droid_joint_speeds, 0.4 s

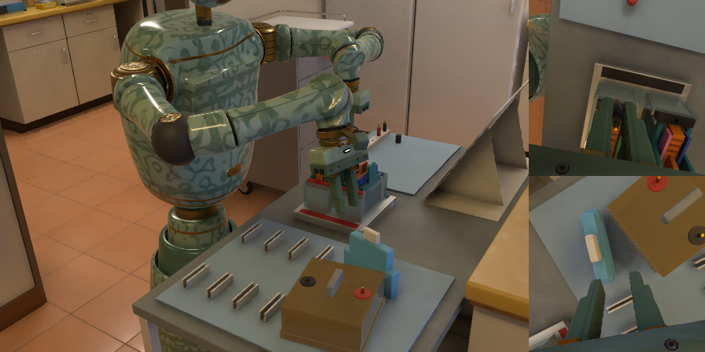R joints 97 36 -78 90 -146 116 29, 599 -209 190, 23 -8 -97, -28 -96 1, 27. L joints 95 42 -80 124 132 -121 32, 409 155 169, -1 1 -100, 100 -2 -1, 11. Torso joints 262. Base. Camera 1043 -1094 725, -53 73 -43, 82 57 -5

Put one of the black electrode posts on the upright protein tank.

[0.00, 0.01, 0.00, 0.00, 0.00, 0.00, 0.00, 0.75, -0.14, -0.19, -0.07, -0.10, -0.24, 0.08, 0.03, 1.00, 0.000, 0.000, 0.000, 0.000]
